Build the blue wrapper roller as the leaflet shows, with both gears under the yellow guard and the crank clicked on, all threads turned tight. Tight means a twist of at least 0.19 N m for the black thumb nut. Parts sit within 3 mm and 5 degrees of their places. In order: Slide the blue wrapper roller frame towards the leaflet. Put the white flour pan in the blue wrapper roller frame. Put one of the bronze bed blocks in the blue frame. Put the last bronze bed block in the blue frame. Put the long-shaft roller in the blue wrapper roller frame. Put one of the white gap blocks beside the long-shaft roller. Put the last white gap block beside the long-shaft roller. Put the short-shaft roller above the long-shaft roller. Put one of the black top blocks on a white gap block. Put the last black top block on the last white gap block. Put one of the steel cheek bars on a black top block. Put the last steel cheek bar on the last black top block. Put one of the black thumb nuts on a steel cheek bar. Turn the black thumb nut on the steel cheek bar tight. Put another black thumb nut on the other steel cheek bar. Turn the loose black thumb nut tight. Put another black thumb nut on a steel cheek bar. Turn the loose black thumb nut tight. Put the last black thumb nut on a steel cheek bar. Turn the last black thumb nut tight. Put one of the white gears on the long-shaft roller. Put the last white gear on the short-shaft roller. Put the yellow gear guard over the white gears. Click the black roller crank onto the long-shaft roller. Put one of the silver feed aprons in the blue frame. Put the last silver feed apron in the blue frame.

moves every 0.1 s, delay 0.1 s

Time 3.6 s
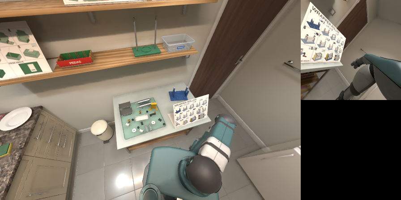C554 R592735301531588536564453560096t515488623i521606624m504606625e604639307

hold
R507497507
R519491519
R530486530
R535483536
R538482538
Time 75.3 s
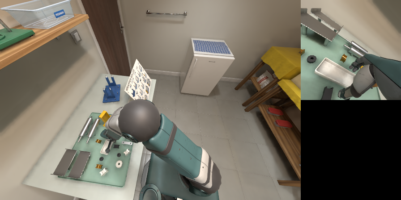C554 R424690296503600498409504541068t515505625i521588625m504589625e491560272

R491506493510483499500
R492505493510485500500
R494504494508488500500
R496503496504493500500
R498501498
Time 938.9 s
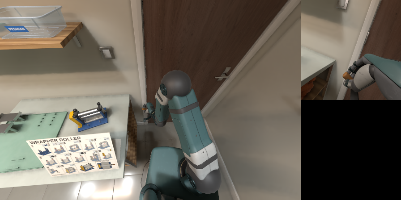C554 R484684356455584530494464593013t515532624i522560625m504560625e518565305

R487499500501488484500
R486499499501488484500
R486499500501487484500
R487499500501487484500
R487499499502487485500
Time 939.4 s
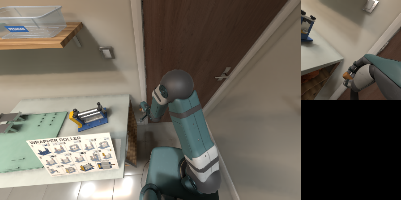C554 R478684356476594524464468588013t515532624i522560625m504560625e516560300

R487499499502487486500
R486499499502486486500
R486500499501486485500
R487499499501486486500
R487499499502486486500
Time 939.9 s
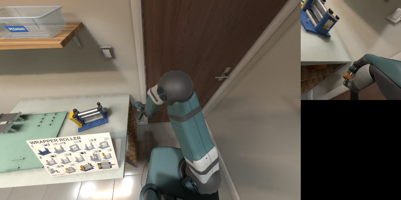C554 R472685356496597524436479574013t515532624i522560625m504560625e514558296

R487500499502485486500
R487500499502485487500
R487500498502485487500
R487500498502485487500
R487500499502484487500
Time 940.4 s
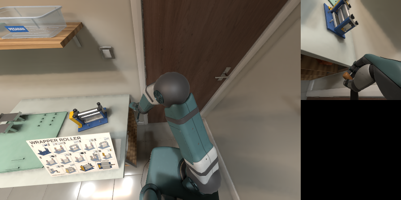C554 R466685356513595529416495553013t515532624i522560625m504560625e512558294

R487500499502484488500
R488500498502484488500
R488500498501484488500
R488500498501484488500
R488501499502484489500
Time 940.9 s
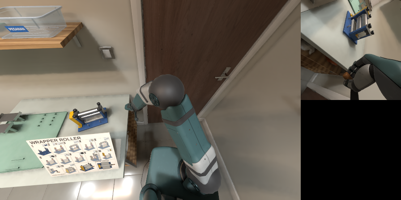C554 R460685355524590537405514527013t515532624i522560625m504560625e508559293

R488501498502483489500
R488500498501483489500
R488500498501483490500
R488500498501483490500
R489501498501483490500
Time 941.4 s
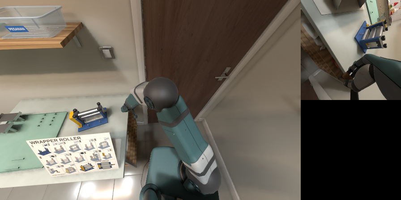C554 R454685355528583548405533499013t515532624i522560625m504560625e504561293

R489501499501483490500
R489501499501483491500
R489500499501482491500t504522492
R490500498501482491500
R490500498500482491500
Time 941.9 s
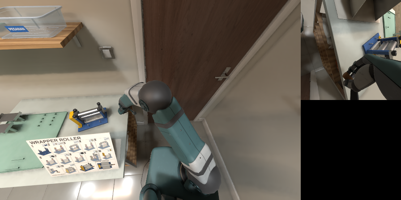C554 R449685355525577559418549471013t515532624i522560625m504560625e500564293

R489500499500482491500
R489500499500482491500
R490500499500482492500
R490500499500482492500
R490500499499482492500
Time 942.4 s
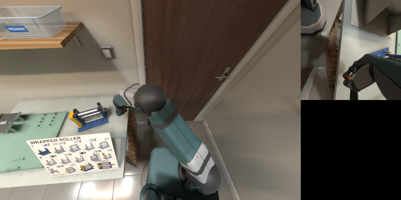C554 R443685354517573566440561448013t516532624i522560625m504560625e497568293

R489500500499481492500
R490500500499481493500
R490500500499482493500
R490500500499482493500
R490500500498481493500
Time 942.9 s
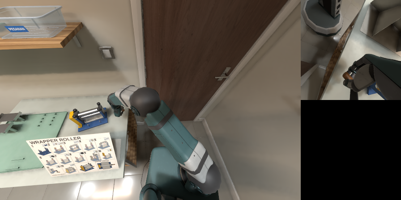C554 R437685354504573568470566431013t516532624i522560625m504560625e493572294

R490500500498481493500
R489499500498481494500
R489500500498481494500
R490499500497481494500
R490500500497481494500
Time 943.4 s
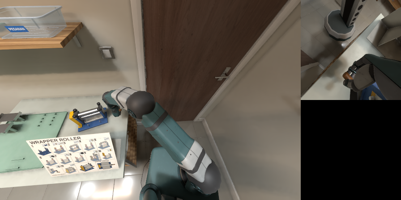C554 R431685354490576564503564424013t516532624i522560625m504560625e489578295

R489499501497481495500
R489500501496481495500
R490500501496482495500t502522492m501493497
R491500501496484496500
R492499500497487497500
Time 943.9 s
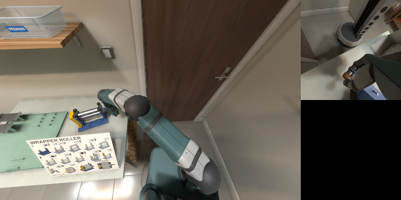C554 R425686354477582553535557426013t516532624i522560625m504560625e485585296

R495499500498492498500
hold
hold
hold
hold
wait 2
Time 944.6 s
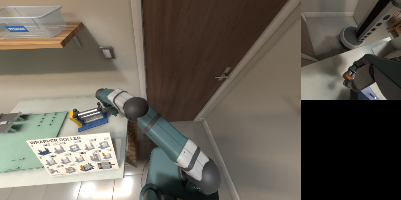C554 R423685354475584548543554428013t515532624i522560625m504560625e484589297

hold
hold
hold
R500499501
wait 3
R499510500501499502500
R498520500502499503500
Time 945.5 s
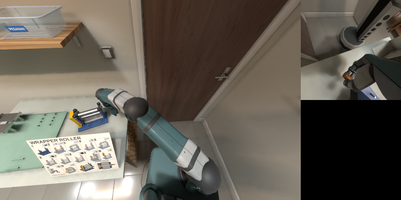C554 R423685354474584548543555428013t515532624i522560625m504560625e484589297

R497525500502499503500
R497523500502500503500
R495515499502500502500
R493506498
R494501498
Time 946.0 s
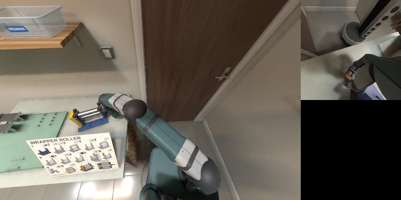C554 R420696354470581551541559431013t515532624i522560625m504560625e482594297

R497500498
R498499499
hold
R498500499
hold
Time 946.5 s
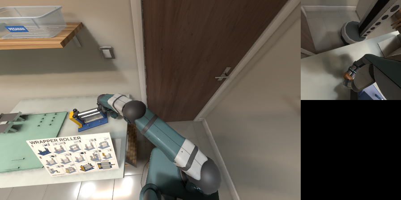C554 R419696354470581551541559431013t515532624i522560625m504560625e481595297

R499500499
R499500499
hold
hold
R499501499501500502500
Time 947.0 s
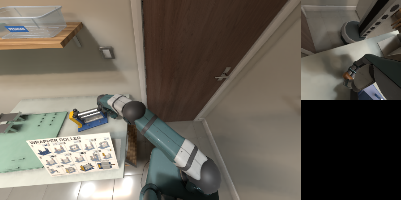C554 R418696353470581551541559431013t515532624i522560625m504560625e481596297

R498501499502501503500
R498501499503501504500
R498502499503501504500
R497502499503502505500
R497502499503502505500
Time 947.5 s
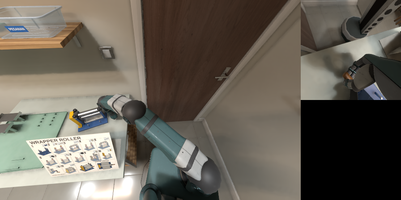C554 R417697353467577555537564433013t516532624i522561625m504560625e481593296

hold
hold
R500500500500500500500
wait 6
R502499501499499499500
R504498501498499497500
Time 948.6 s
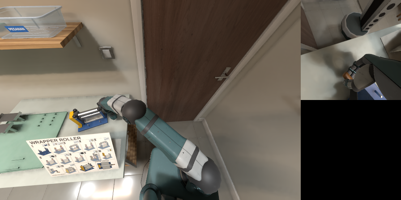C554 R416698353465574557533567434013t516532624i522561625m504560625e481591295

R505497502497498496500
R506496502496498495500
R506496502496498495500
R505497502497499496500
R505498502
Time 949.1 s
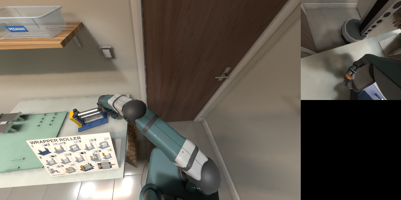C554 R419696354469579552540561432013t516532624i522561625m504560625e482594297

R505499502
hold
hold
hold
hold
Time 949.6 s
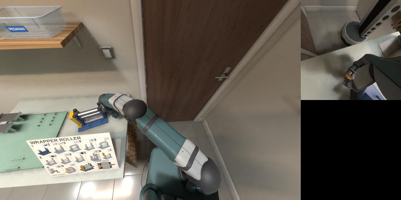C554 R420696354470580551541559431013t516532624i522561625m504560625e482594297

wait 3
R498501499501499501500
R496502498501498501500
R496501498
R497500499
R498500499
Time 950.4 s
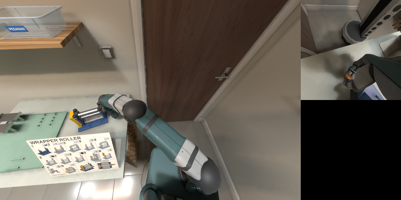C554 R419696354468580551542560432013t516532624i522561625m504560625e482594297

hold
R499500499
R498500499
hold
R499500499
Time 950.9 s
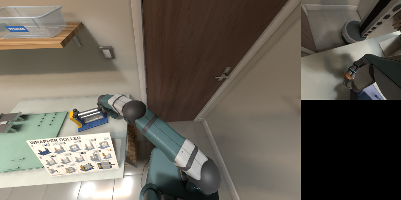C554 R418697353468580551542560432013t516532624i522561625m504560625e481595297

hold
R499500499
R499500499501500502500
R499501499502501503500
R498501499503501504500
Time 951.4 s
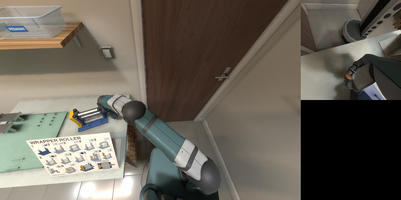C554 R418697353467579552541562433013t516532624i522561625m504560625e481595297

R497502499503502505500
R497502499503502505500
R498502500503501504500t503522491i498485494m500493498
R499501500502501503500
hold
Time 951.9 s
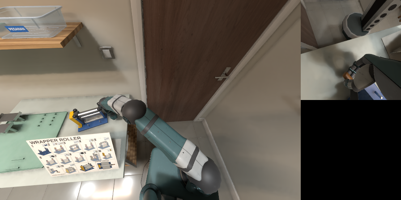C554 R416698353463573557534568435013t516533624i522561625m504561626e482592296

hold
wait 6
R499500500500500501500
R498501499501500501500
R498501499501500502500
R498500499
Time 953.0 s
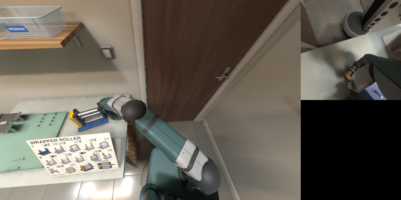C554 R415698353462572558533569436013t516533624i521561625m504561626e482591295

R498500499
R498500499
R498500499
R498499499
R498500499501501501500
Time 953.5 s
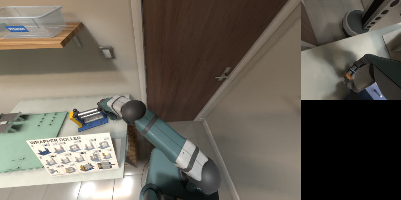C554 R414698353462571559532570436013t516533624i521561625m504561626e481591295

R497500499501501502500
R497500499
R498500499501500502500
R498500499
hold
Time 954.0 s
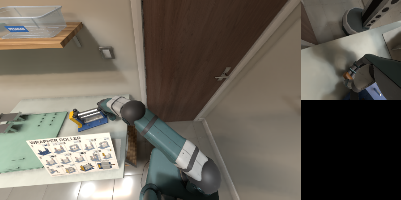C554 R413699352461570560530571437013t516533624i521561625m504561626e481591294

Rt502521492m500492496
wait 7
R498499499
hold
R498498499
hold
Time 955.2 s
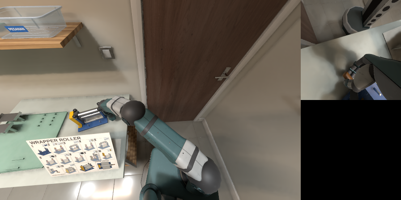C554 R413699352460569560530572437013t516533624i521561625m504560625e481591294

hold
Rt501520493
hold
hold
R497499499
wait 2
R499498499t500519494i499486495
R500497500t500517494i499487495m500493497
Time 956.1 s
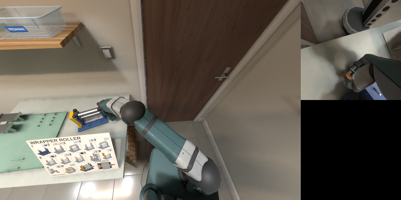C554 R412699352460570560530572437013t516533624i521561625m504561625e480592294

R500497500t500516495i499488496m500494498
hold
Rt500515495
hold
Rt500514496i500488496
hold
Ri499489496
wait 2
R498498503
R497497505
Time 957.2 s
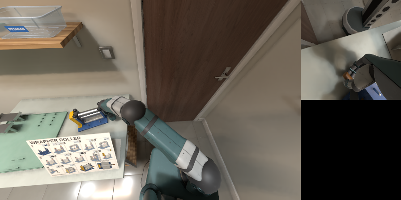C554 R413699352460569560530572437013t515533624i521561625m504561626e481591294

R496497507
R496496508
R496496508t500511496
R496495507i499486496m501490496
R497495505
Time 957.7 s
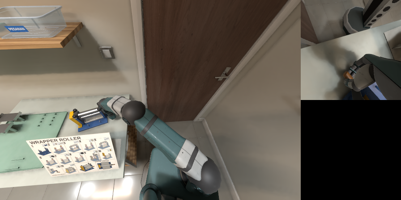C554 R412699355461570560530571437013t514536623i521564626m504564627e481593295

Rt501507498i499484495m501488495
hold
R498496501
hold
hold
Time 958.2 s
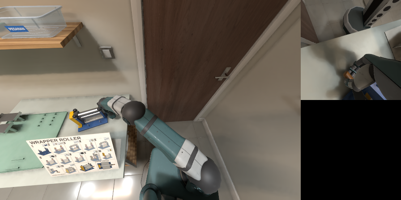C554 R412699356461570560530572437013t515536623i521564626m504564627e481594296

hold
R498494503
R497494504500500500500
R497494504
hold
hold
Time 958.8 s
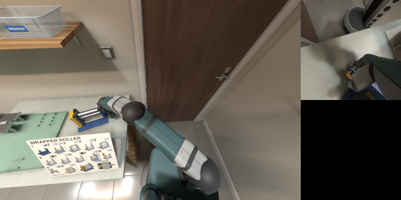C554 R411699357461570560530571437013t515536623i521564626m504564627e481596296

hold
hold
Rt502506498m500487494
hold
hold
R501499499
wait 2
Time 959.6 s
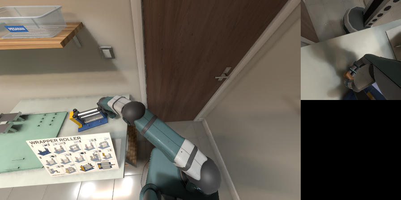C554 R411699357461569560530572437013t515534623i521562626m504562626e481596296

hold
R501499500
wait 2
Rt502510498m500490495
hold
Rt501505499i500494498m500495498
Rt500500499i500501500m501500500
Rt500498500i500502500m501502500
R500499499t500496500i500504500m501504500
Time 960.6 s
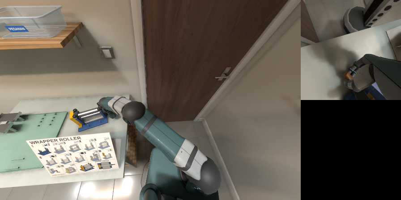C554 R412699357460569560530572437014t514533624i521563626m503563627e481596297

Rt500489500i500509499m500510499
Rt500492501i500509499m500510499
Rt501494501i500505500m500510499
Ri500501500m500509500
Rt501499500i500499500
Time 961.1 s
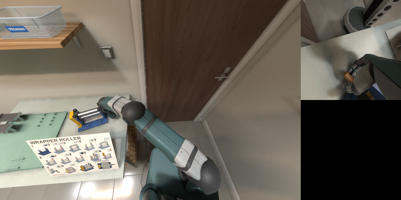C554 R411698357460569560530572437031t514524624i521572625m504569624e480596297

Rm500508501
Rt500499500m500509501
hold
Rm500509502
R504498496
R507488490m500509503
R509480487
R508477489m500498500
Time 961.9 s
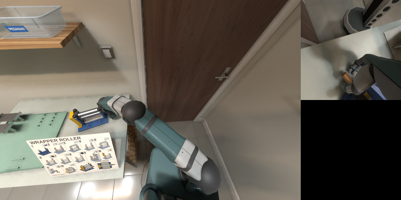C554 R412696355461570560530571437037t515522624i521571625m504577626e481592295

R506483493m500494499
Rm500493499
hold
hold
hold
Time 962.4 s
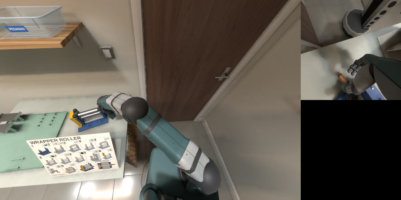C554 R415689352460569560530572437035t515522624i521571625m504572625e483584293

Rt503485500i500509501m499496501
Rt504484501i499509501m500492497
Rt504486501i499509501m500492497
Rt502491501i500509500m501492497
Rt500493500i500509500m501492497
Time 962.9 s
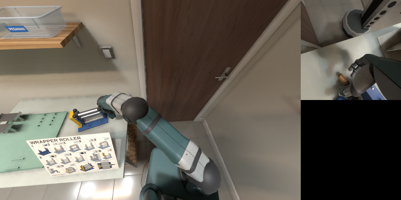C554 R415690352460570560530572437051t519507625i520581627m504564623e483584293

Rt500492500i500509500m500492497
Rt499492499i500506500m500493496
Rt499492499i500505500m500493496
Ri500505500m500493496
Rm500493495
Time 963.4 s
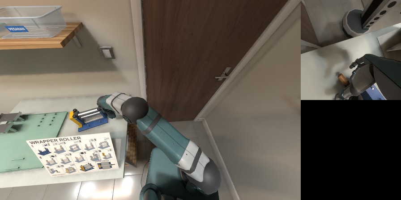C554 R415690352460570560530572437062t518495625i521593627m505552618e483584293

Ri500505499m500493495
Ri500505499m500494495
R500497500m501494495
R500483500500501501500m501494495
R500469501500503502500i500501500m501494495
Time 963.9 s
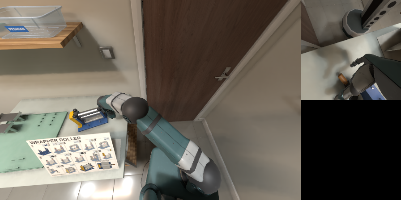C554 R415689352461570560530572437063t518493625i521600626m505542610e484584293

R499469504501509504500m501495495
R498478507501515506500m500495494
R497486509500518507500m500495494
R497487510500518508500m500495494
R497487509500518508500m500496494
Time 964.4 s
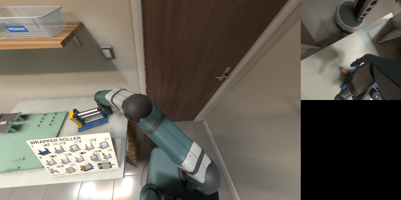C554 R414676355469566569509574433059t518493625i521601626m506534601e487578291

R497487509500518509500m500496494
R497487509500518509500m500498495
R497487510500518509500m500499496
R497486509499517509500m500500497
R497487509499517509500m500500497
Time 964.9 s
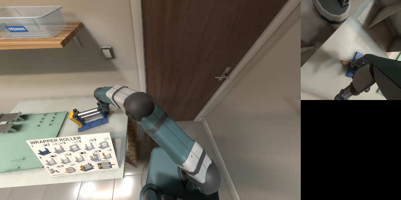C554 R413669361483562576475572435057t518493625i521601626m506530593e488575291

R497487509499517510500m500500497
R497487510498517510500m500500497
R497487510498517510500m500500497
R497487510498516510500m500500497
R498487510498516510500m500500497
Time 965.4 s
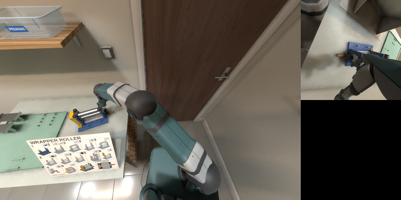C554 R412663366496563578445563446057t518493625i521601626m506530589e490574292

R498486510498516511500
R498486510497516511500m500501498
R497486510497516511500m500501498
R497487510497516512500m500501498
R498487510497516512500m500501498
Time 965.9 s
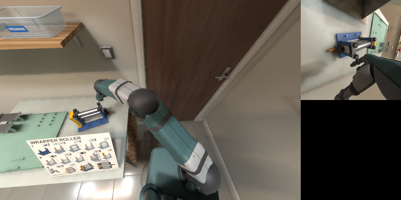C554 R411656371505567574420547463057t518493625i521601626m506531585e492572292

R499487510496515512500m500501498
R498486510496515512500m500501498
R498486510496515512500m500501497
R498486510496514512500
R498486510496514513500m500501497
